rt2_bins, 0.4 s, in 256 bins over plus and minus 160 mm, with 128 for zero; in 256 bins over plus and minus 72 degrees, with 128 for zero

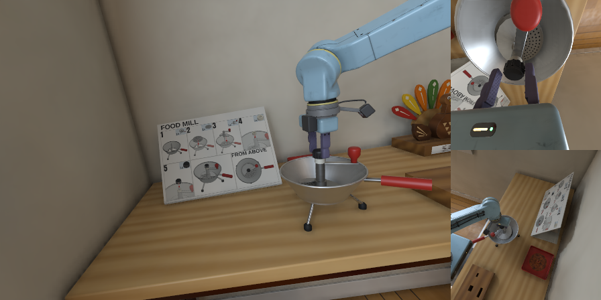R 433 315 166, 1 0 -100, -99 -10 -1, 42. Camera -30 531 338, 96 3 -26, -2 -99 -17

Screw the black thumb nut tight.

0 134 118 128 128 128 207 105
